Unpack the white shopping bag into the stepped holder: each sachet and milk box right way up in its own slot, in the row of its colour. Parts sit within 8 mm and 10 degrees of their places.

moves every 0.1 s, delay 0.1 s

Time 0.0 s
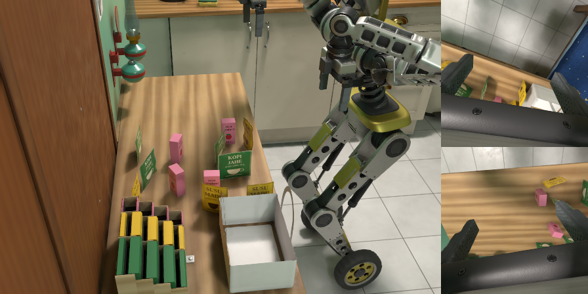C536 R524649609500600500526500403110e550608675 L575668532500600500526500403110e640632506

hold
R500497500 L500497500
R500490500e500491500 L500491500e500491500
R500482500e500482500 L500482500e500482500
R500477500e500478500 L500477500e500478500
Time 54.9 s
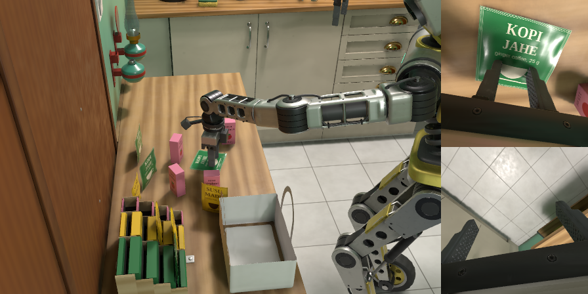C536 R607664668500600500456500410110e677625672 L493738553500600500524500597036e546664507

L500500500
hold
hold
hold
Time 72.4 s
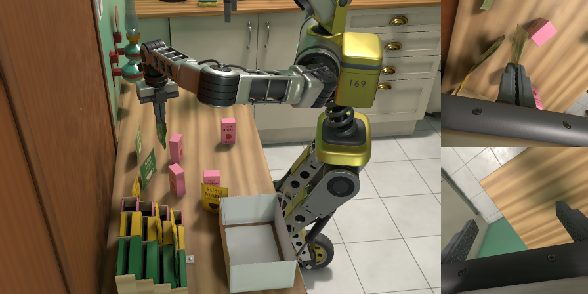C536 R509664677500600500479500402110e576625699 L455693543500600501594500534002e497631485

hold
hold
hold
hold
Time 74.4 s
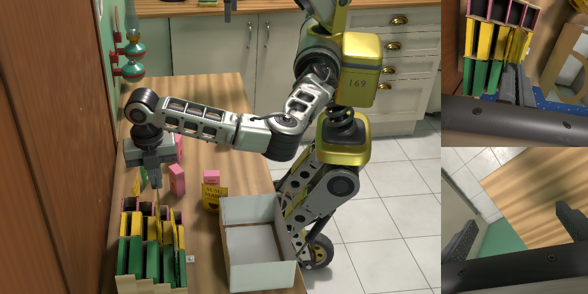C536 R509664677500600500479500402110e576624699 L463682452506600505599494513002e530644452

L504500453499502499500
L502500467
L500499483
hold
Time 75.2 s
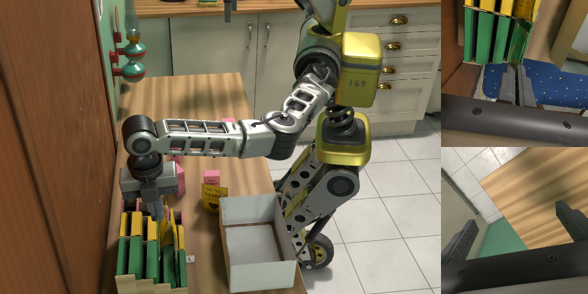C536 R509664677500600500479500402110e576624699 L465682433507600504599493511002e528643453

hold
hold
hold
hold
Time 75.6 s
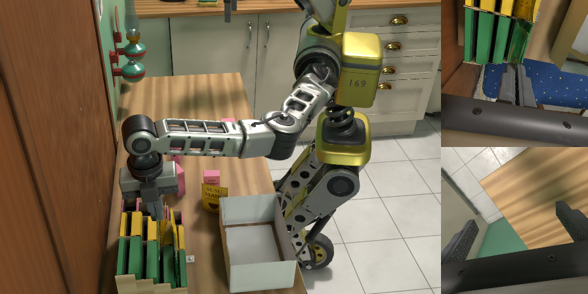C536 R509664677500600500479500402110e576624699 L465682433507600504599493511002e528643453

hold
hold
L500518501497500499500
L500535501493501498500
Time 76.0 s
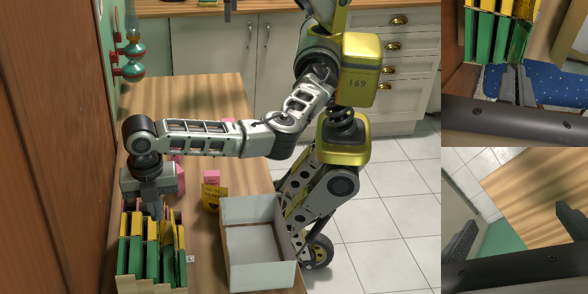C536 R509664677500600500479500402110e576624699 L465683434507600503599493511002e529644453

L500538501491501498500
L499533501491500499500
L498525502
L498518502
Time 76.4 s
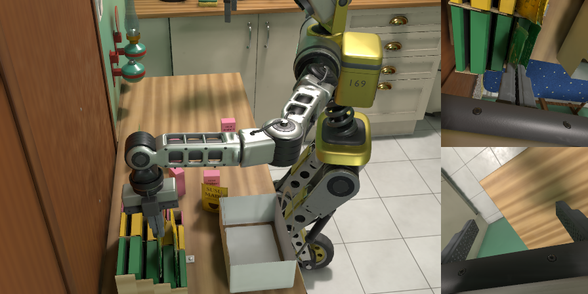C536 R509664677500600500479500402110e576624699 L465699434510599491599491511002e530647452

L499511502501500501500
L500508502503500500500e499498501
L499510499505500499500e496496504
L498514497507500499500
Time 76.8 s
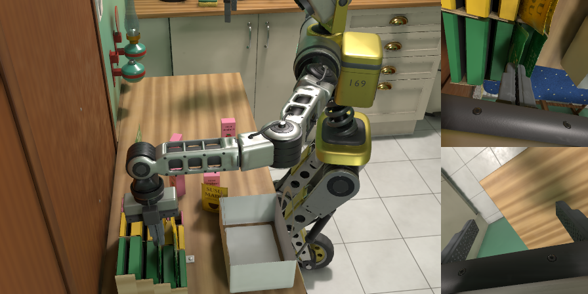C536 R509664677500600500479500402110e576624699 L464704435510599494599491511002e529647453

L498515496507500498500
L499513496505500498500
L499507498503500499500
L500503500
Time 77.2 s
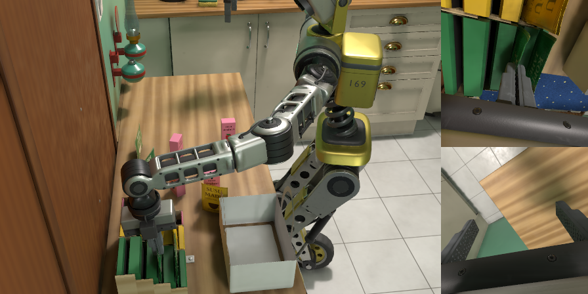C536 R509664677500600500479500402110e576625699 L464710433512599502599488510002e525647455

hold
hold
hold
hold
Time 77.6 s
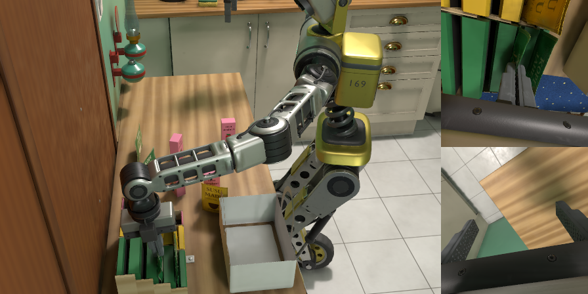C536 R509664677500600500479500402110e576625699 L464710433512599503599487510002e525647455

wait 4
L500501499500500500525
hold
hold
hold
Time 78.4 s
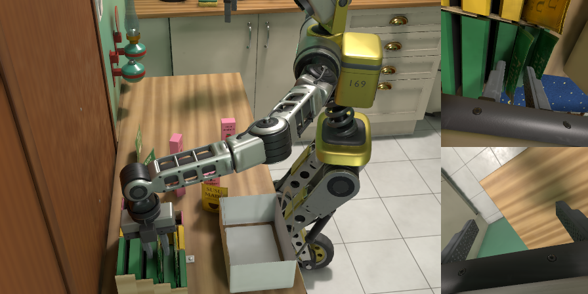C536 R509664677500600500479500402110e576625699 L464710433512599503599487510027e525647455

L500493502
L500481504
L499472514500501500500
L496467532500503501500
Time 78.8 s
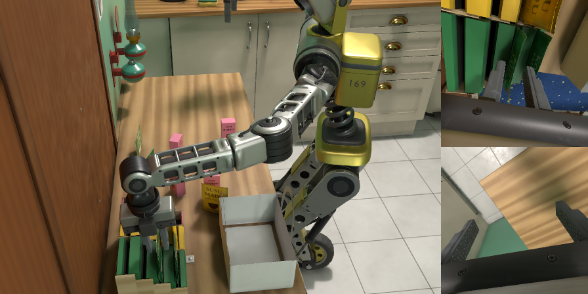C536 R509664677500600500479500402110e576625699 L463703436512599503599488509027e526646454

L494473547499505502500
L494485557499506502500
L493495561500508502500
L493500563501509502500
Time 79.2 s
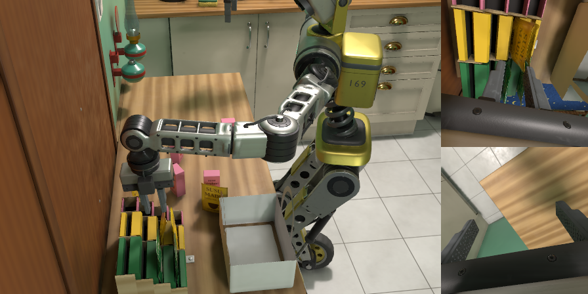C536 R509664677500600500479500402110e576625699 L461695460509600500600491500027e527645454

L492502564501508502500e487491508
L491504564500508502500e481489512
L489506563500509503500e476490516
L488510562501509503500e474492519
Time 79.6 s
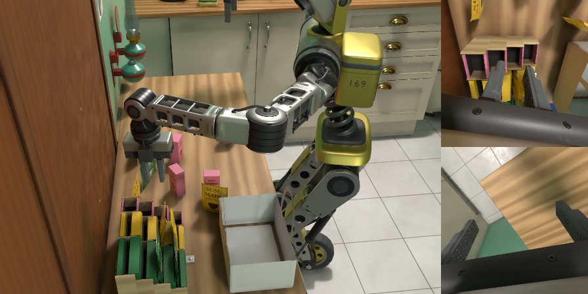C536 R509664677500600500479500402110e576625699 L456697488505600499599495487027e519640459

L487513562501509502500e470493524
L486515561501508502500e469493528
L485516559501507502500
L484518556501506502500
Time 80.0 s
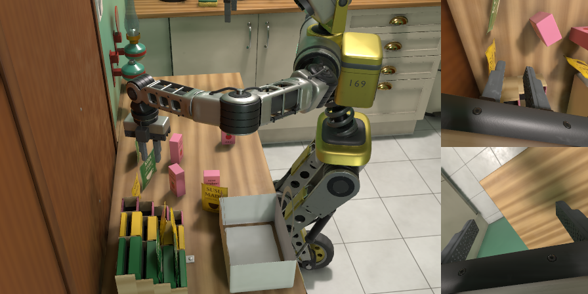C536 R509664677500600500479500402110e576625699 L450703515502600499597498474027e505638471

L486516549501504502500
L490512537
L493507522500501501500
L496503509
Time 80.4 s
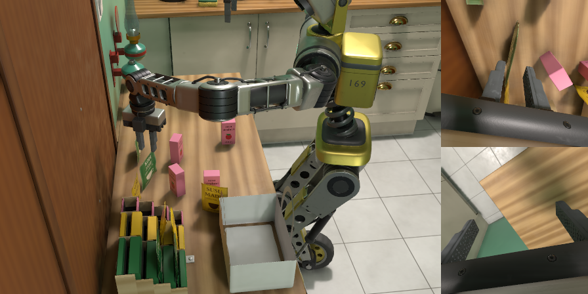C536 R509664677500600500479500402110e576625699 L446708532500600499596499470027e496639483

hold
L500500499501500500500
hold
hold
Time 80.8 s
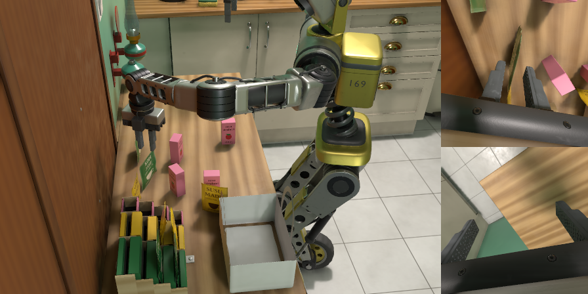C536 R509664677500600500479500402110e576625699 L445709532500600500595500470027e496639483

hold
L501507499500499500497
L501516498500498500496
L501524497500498500500
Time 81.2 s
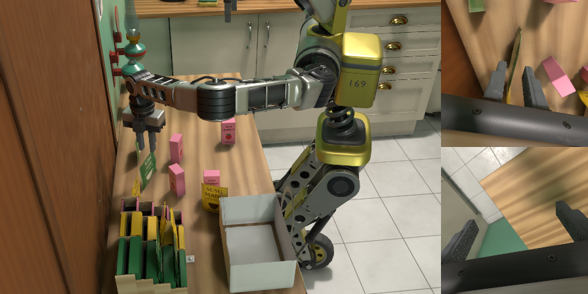C536 R509664677500600500479500402110e576625699 L446712532500600500596500472023e496641483

L500528497500499500497
L499525497
L499519498500500500497
L500510499
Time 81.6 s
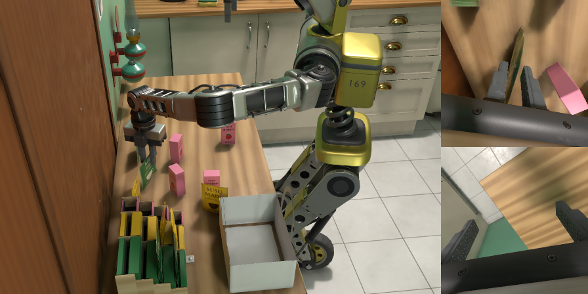C536 R509664677500600500479500402110e576625699 L445723531500600500596500473017e495645484

L500503499500500501497
hold
L500500500500500500497
hold
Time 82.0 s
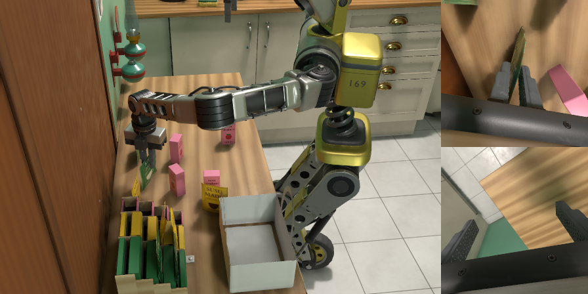C536 R509664677500600500479500402110e576625699 L445724530500600500596500473011e495646483

L500500500500500500497
hold
L500499500500500500497
hold
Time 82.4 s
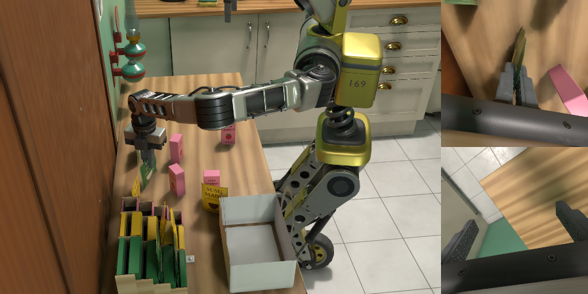C536 R509664677500600500479500402110e576625699 L445723530500600500596500473002e495646483

hold
hold
hold
L500500500500500500509
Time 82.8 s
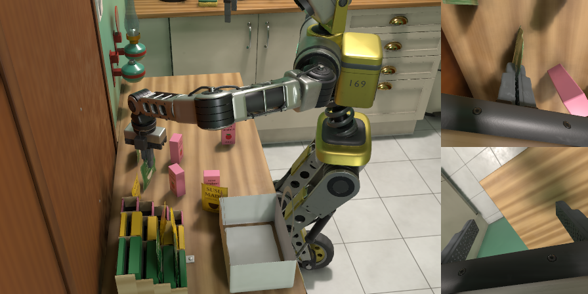C536 R509664677500600500479500402110e576625699 L445723530500600500596500473002e495646483

hold
L500497500
L500485500
L500470500500498500500e503484498
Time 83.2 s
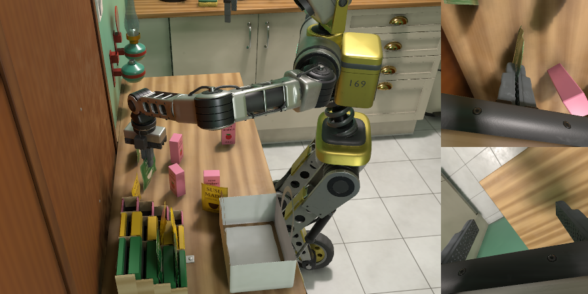C536 R509664677500600500479500402110e576625699 L445721530500600500596500473002e496645483

L500453500500492500500
L500443500500484500500
L501439499500475499500
L501441497500467499500
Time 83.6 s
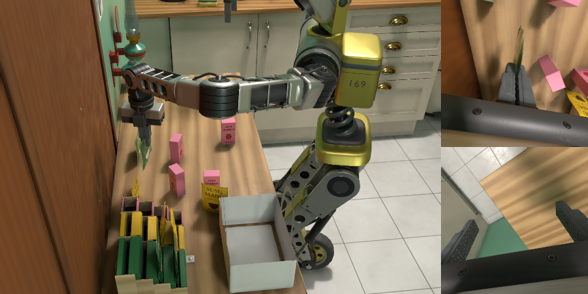C536 R509664677500600500479500402110e576625698 L445697530500600500600500496002e498635482

L501446492500464500500
L501453485500464500500e510479496
L502462476500463499500
L503470469500463499500
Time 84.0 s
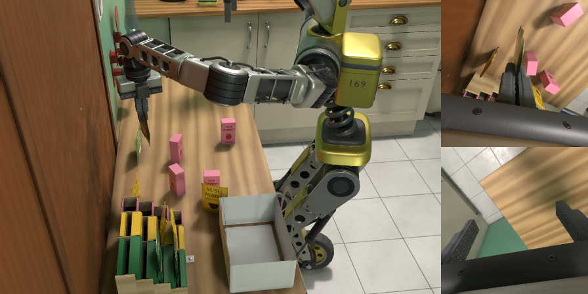C536 R509664677500600500479500402110e576625698 L446676524500600500587500550002e503626479

L504480464499463500500
L504488462499463500500
L504495461500463500500
L504500460500463500500
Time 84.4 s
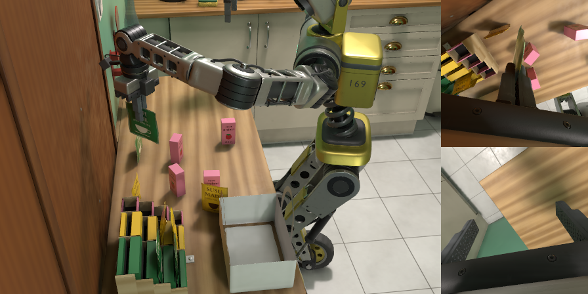C536 R509664677500600500479500402110e576625699 L448669507500600500546500589002e510626471

L504503460500463500500e515505483
L503505461500463500500e515504485
L504505462499463500500
L504505461499464500500
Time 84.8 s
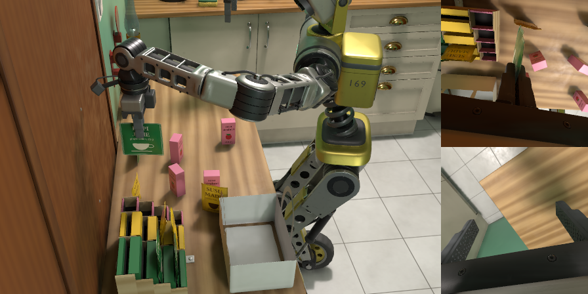C536 R509664677500600500479500402110e576625699 L450671490500600500490500600002e516629464

L504505460500464500500
L504506460500463500500
L504505460500463500500
L504505459500463500500
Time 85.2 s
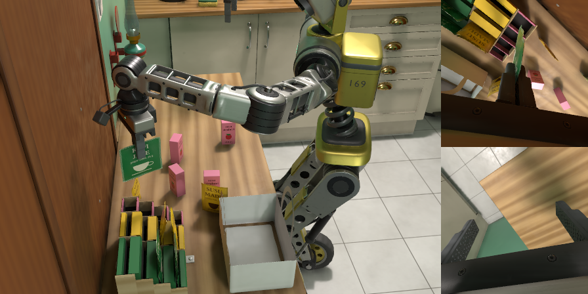C536 R509664677500600500479500402110e576625699 L452674472500600501438499579002e521633459

L504505456499463500500
L505507454499464500500e506502495
L505509451500464500500
L505513449500464500500
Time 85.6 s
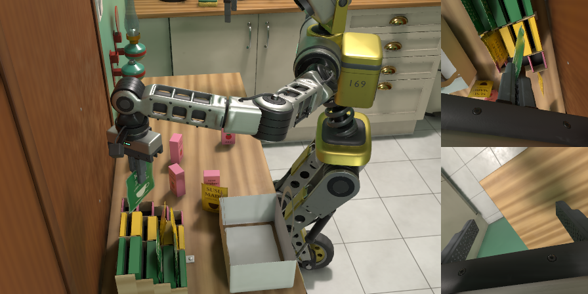C536 R509664677500600500479500402110e576625699 L454677451500600500406500533002e525635457

L505522450500466500500
L504529456499471500500
L503530472499482500500
L501525487499493500500
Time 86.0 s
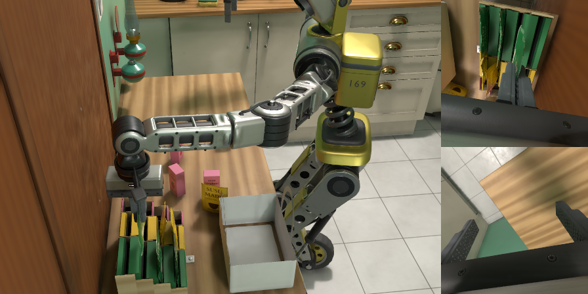C536 R509664677500600500479500402110e576625699 L456688433500600500400500491002e524639456

L500514496500498500500
hold
hold
hold
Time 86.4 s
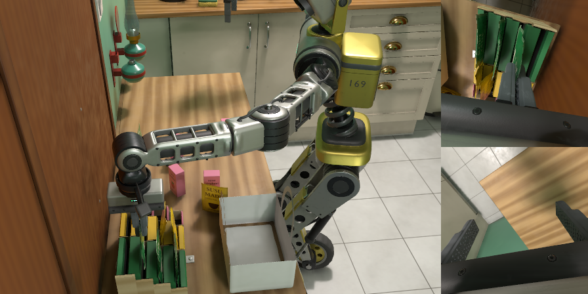C536 R509664677500600500479500402110e576625699 L456692432500600500401500489002e524640456

hold
L499507500506501501500
L497514499512501501500
L497517498509500501500
L498515498
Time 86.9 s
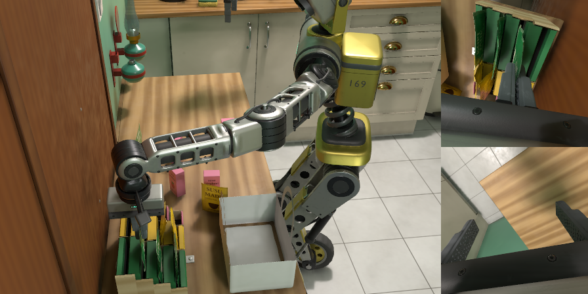C536 R509664677500600500479500402110e576625698 L455696431499599511401500490002e519642458

L500511496
L500509496498500500500
L499511500495500498500
L499514503492500496500e501506499
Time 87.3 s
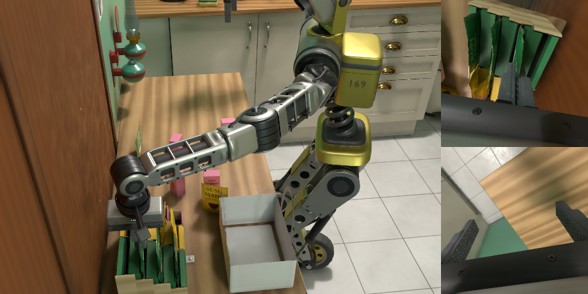C536 R509664677500600500479500402110e576625698 L455701430499600510401500490002e519643459

L499515504493500496500
L498513504495500497500
L499507502
L500502501
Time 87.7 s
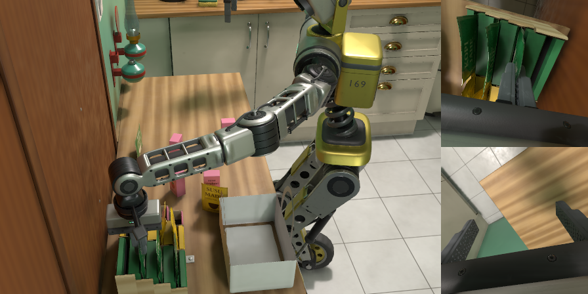C536 R509664677500600500479500402110e576625698 L454707432504600500401504490002e518645459

hold
hold
L500500500500500500525
hold
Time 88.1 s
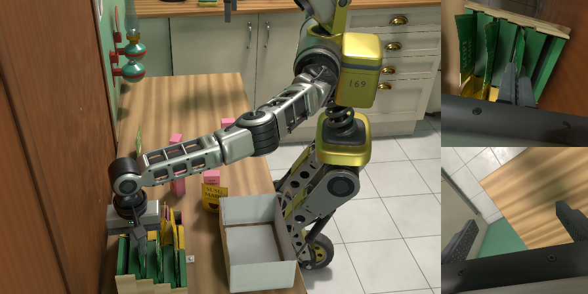C536 R509664677500600500479500402110e576625698 L454707432504600500401504490010e518645459

hold
hold
L500498501
L499489505
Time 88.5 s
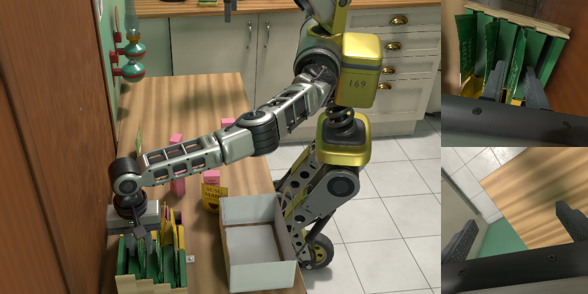C536 R509664677500600500479500402110e576625698 L454707432504600500401504489027e518645459

L499479512
L497476529500501500500
L495478546
L494485556500501500500
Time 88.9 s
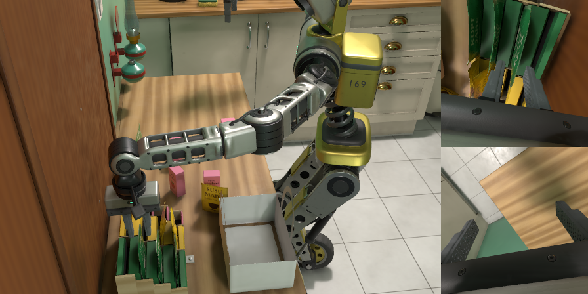C536 R509664677500600500479500402110e576625698 L453697444504600500401504490027e521642457

L494493560500501501500
L493498562500501501500
L493500563501502500500e488492509
L493502563501502500500e483489513
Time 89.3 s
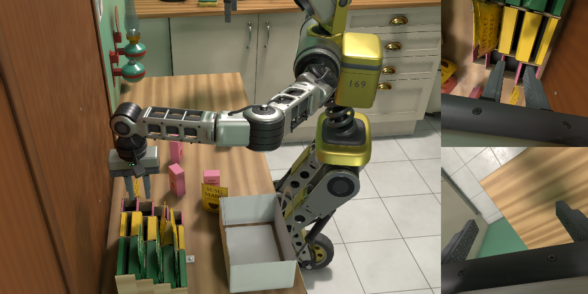C536 R509664677500600500479500402110e576625698 L450695472503600500400503493027e519640459

L492503562500502501500
L491505561
L490506561501502501500
L489508561
